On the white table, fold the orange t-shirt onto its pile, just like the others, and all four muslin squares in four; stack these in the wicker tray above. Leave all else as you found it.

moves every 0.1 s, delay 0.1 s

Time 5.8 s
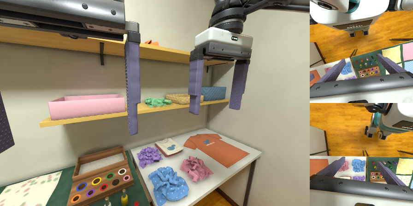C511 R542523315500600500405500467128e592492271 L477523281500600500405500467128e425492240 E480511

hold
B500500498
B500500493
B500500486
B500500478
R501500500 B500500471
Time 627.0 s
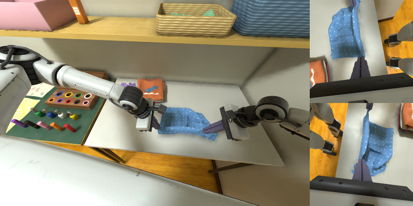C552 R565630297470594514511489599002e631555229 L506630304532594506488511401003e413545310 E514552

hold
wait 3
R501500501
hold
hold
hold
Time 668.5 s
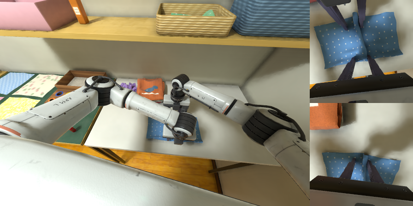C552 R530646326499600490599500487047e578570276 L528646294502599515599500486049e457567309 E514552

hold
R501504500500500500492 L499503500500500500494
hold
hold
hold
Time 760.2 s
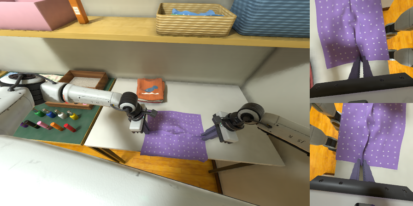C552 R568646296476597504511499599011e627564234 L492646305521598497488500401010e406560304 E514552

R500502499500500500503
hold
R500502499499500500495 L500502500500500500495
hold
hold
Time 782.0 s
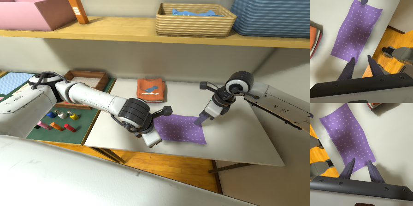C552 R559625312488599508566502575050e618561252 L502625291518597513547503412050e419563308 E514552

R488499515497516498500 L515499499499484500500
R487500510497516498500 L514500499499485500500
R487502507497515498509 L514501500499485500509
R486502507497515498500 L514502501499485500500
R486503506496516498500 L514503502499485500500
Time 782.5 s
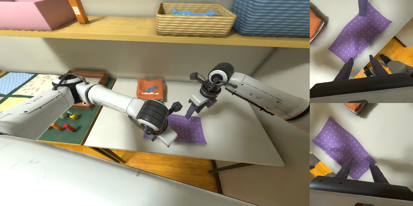C552 R552625320494600503588504548064e608561263 L511625290513598516573502432064e433566310 E514552

R485504506496516498500 L514504502498484500500
R484504506497515498509 L515504502498484500509
R482505505497515498500 L515505503499485500500
R482506504497516498500 L516506503499485500500
R482507504497516499500 L516507504499485500500
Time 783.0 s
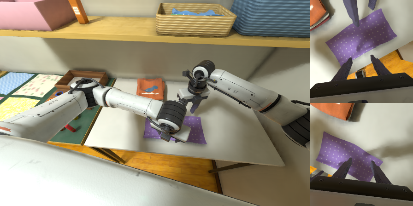C552 R543627324498600497598503519073e597562270 L519627291507598516590500457073e444570309 E514552

R481507503496516499511 L516507504499485500511
R480508503496516498500 L516508504499485500500
R482508502497513498500 L514508503499487500500
R486506501498510499500 L510506502500490500500
R492504501499506500500 L506503502500494500500
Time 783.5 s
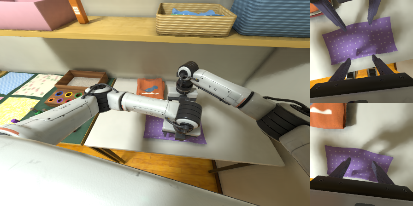C552 R534631325499600490600500492084e585564276 L527631293502599515598500481084e454574306 E514552

R497501500500502500500 L503501501
hold
hold
hold
R499507503 L500507501500499500500
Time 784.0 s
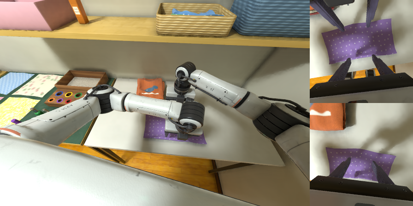C552 R531632325499599490599500487084e583565276 L528632294502599515599501486084e456575306 E514552

R498515505500499500500 L500514503
R498520506500498500500 L500520504500498500500
R498521507500497500500 L500522503500498499500
R498520504 L500519502500498499500
R499516501501499500500 L500515501
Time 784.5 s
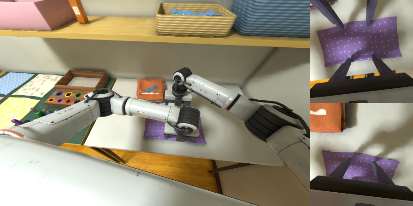C552 R531640328499599489599500489084e579567277 L528640295501599515599500489084e455578304 E514552

R500513501 L500513500
R501511500 L500511500
R500507500 L500507500
R500503500 L500503500
R500503500 L500503500
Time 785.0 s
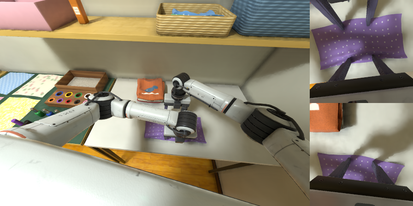C552 R531646328499600490600500490084e577570276 L529646295502599515599500490084e454580303 E514552

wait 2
R500503500499500500490 L500503500500500500490
R500503500499500500490 L500503500500500500490
R500503500500500500490 L500503500500500500490
L500503500500500500495
L500503500500500500503
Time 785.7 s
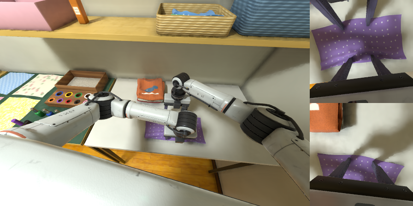C552 R531646329499599490600500490084e577570277 L529646296502599515599500490074e454580303 E514552

R500503500499500500503
R500503500499500500495 L499503500500500501490
L499503500500500500490
L499503500500500500490
R501503499500500500500
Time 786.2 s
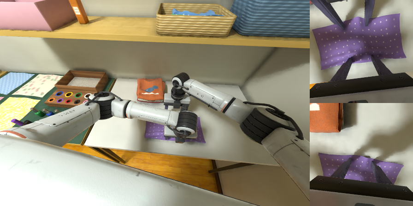C552 R530646329499599490600500490077e577570277 L529646296502599516599500490077e454580303 E514552

L500503499499500500503
hold
hold
R501503500500500500492 L499503500500500500490
L499503500500500500490
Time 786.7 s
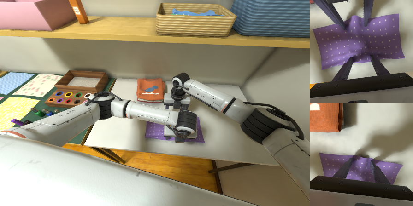C552 R531646329499600490600500491069e577570277 L529646295502599515599500490070e455580303 E514552

L500503499500500501490
hold
L499503500
L498503500500500500503
R500503499499500500504
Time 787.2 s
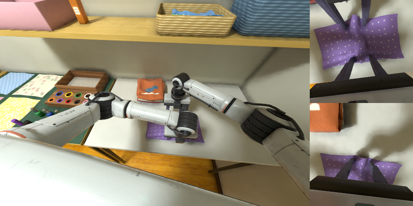C552 R531646329499600490600500491062e577570277 L529646295502599516599500490060e455580303 E514552

hold
hold
R501503500500500500493 L499503500499500501490
L499503500499500500490
R501503499499500500490 L499503500500500500490
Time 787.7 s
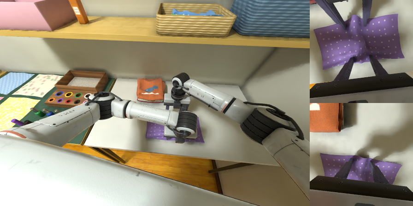C552 R530646329499600490600500491065e577570277 L529646295502599515599500490063e455580303 E514552

hold
L500503500500500500503
hold
hold
R500503500500500500492 L500503500500500501490
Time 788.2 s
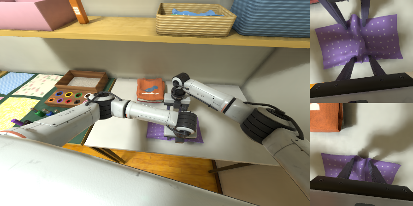C552 R531646329499599490600500491055e577570277 L529646295502599516599500490056e454580303 E514552

L500503500500500501490
L500503500499500500490
hold
hold
L499503500500500500503
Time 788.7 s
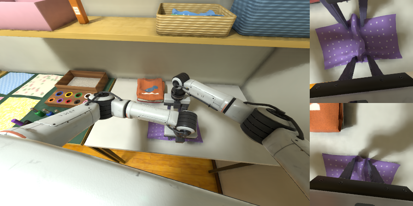C552 R530646329499600490600500491048e577570277 L529646295502599515599500490046e455580303 E514552

R501503499499501500493 L499503500500500500494
hold
R500503500500500500500
L499503500500500501490
hold
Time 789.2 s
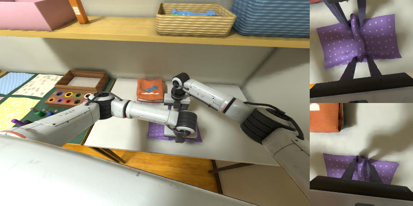C552 R530646329499600490600500490041e577570277 L529646296502599515599500490040e454580303 E514552

L499503500500500500500
R501503499499500500493 L499503500500500500494
hold
hold
hold
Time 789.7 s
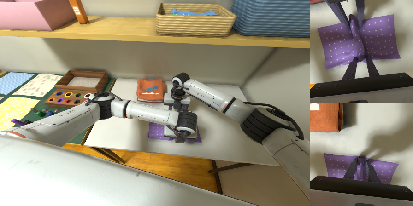C552 R531646329499599490600500490034e577570277 L529646296502599515599500490034e455580303 E514552

R500503500500500500492 L499503499500500500493
hold
hold
R501503500500500500493 L499503500499500501492
hold
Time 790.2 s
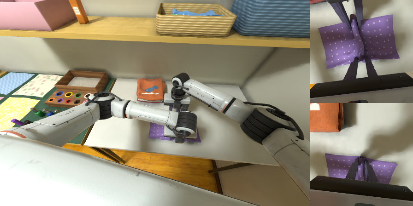C552 R530646329499600490600500491020e577570277 L529646295502599516599500490020e454580303 E514552

hold
R500503499
R500503499499500500493 L499503500500500500493
hold
hold
hold
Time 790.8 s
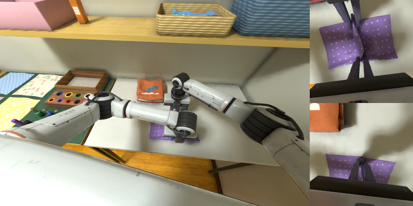C552 R531646329499600490600500491016e577570277 L529646296502599515599500490013e454580303 E514552

R500503500500501500492 L499503499500500500495
hold
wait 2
R501503499499500500493
hold
hold
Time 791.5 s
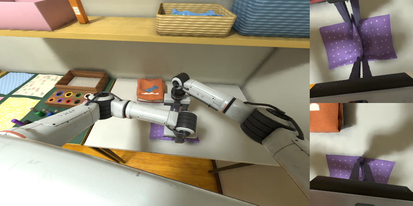C552 R531646329499600490600500490013e577570277 L529646295502599516599499490008e454580303 E514552

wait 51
R500500500 L499500500
R500497500 L499497499499499501500
R501492500500499500500 L500491499500499501495
R501486499 L500485499
R501481499 L499481498
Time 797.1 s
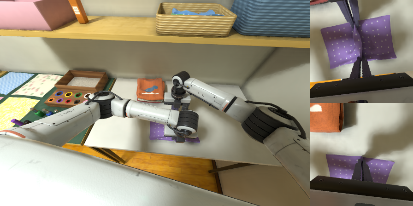C552 R531644328499599490600500491005e577569277 L528643295501599516600500490007e455579303 E514552

R501478499500501500500 L498479498500501500500
R500475497500502501500 L498476497501502500500
R500473495500503500500 L498473495501503500500e502481509
R501470494500505500500 L498470494501504500500e503469514
R501468493499506500500 L496468493501506500500e502463515
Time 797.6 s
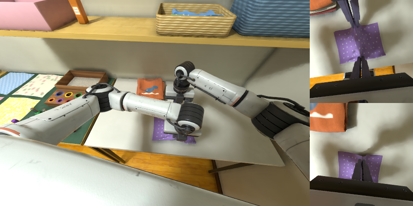C552 R531630326499600491599500487005e582564277 L527630293502598517599500487004e455574306 E514552

R503467492499507500500 L495467493500507500500e502465512
R504467492500507500500 L495467494500507500500e500466510
R505473493500509500500 L495473496500509501500e499473507
R506479495500511501500e511491498 L495479499500511501500
R507483497500513502500e514488497 L494483502501513502500
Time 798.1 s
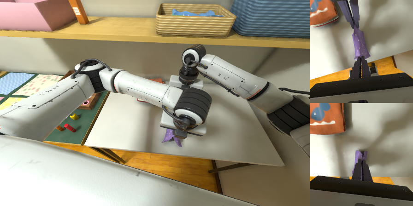C552 R533614322497600491596501472005e588558277 L525614290505598518596500472004e455555313 E514552

R509484498500515502500e516489495 L493484505501515502500
R511487497500516502500 L493486506501516502500
R512489497501516502500 L494488507501516502500
R512491498501516502500 L495491508501516503500
R511494499501516502500 L495494509501516503500
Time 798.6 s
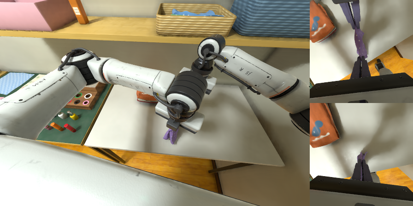C552 R539606321491599495584505445005e597554273 L521606293507598518584504445004e451549315 E514552

R511496500501515503500 L496497510502516502500
R511498501502515503500 L498499511503516502500
R511500502503516502500 L499499514504516503500
R511500503504516502500 L500499517504515503500
R510500505504515503500 L500500520504515502500
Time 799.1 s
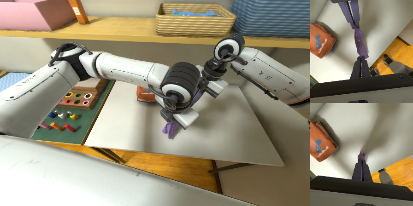C552 R544604321486599502565511425005e605555268 L520604299508598521565511425004e446546315 E514552

R510500506504515503500 L500500521504516502500
R511499507504515502500 L501499522504516502500
R511499507504515502500 L502499524504515502500
R510500508504515503500 L502500525505515503500
R510500508504516503500 L503500525505516503500
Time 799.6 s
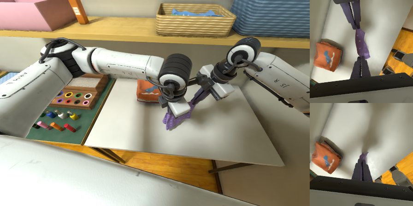C552 R551604325484597516537521410005e611557262 L521604312511596526537520409004e442543316 E514552

R509500509505515502500 L504500526505516502500
R509500510506514501500 L505500527506515500500
R509500512507514500500e503508494 L506501528507514500500
R510501514507515500500 L507501530507514500500
R510502515506515501500 L508501531507515500500
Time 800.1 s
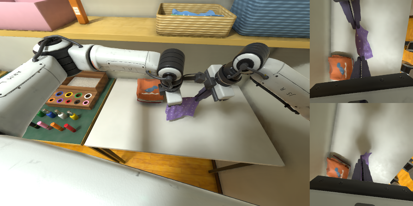C552 R556604331488594531510532406005e614560257 L524604327516593532509531405004e438542316 E514552

R509502515506514501500 L509502531507514500500
R507502512505511500500 L508502525506511500500
R504501508504507500500 L505501517504508500500
R502500504 L502500509502504500500
R501500501501501500500
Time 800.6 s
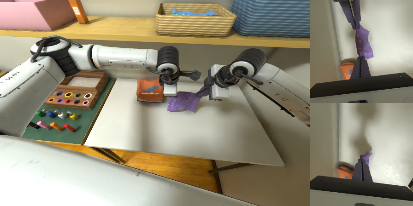C552 R560605337494591541491540409005e614562256 L527605340523590537490540409004e436542315 E514552

hold
hold
hold
hold
hold
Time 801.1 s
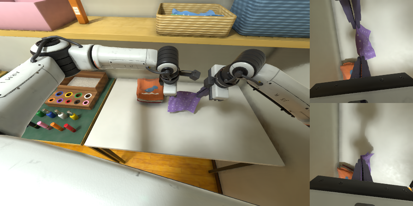C552 R560605337494591542490541409005e614562256 L527605341524590537489540409004e436542316 E514552

hold
hold
hold
hold
hold
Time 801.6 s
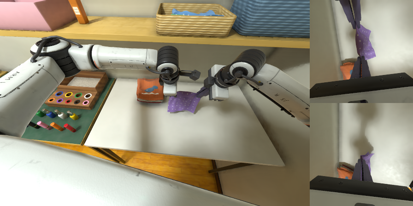C552 R560605337494591542490541409005e614562256 L527605341524590537489540409004e436542316 E514552

hold
hold
hold
R502501505501500500500 L502501504501500500500
R503503510502500500500 L503503509502500500500
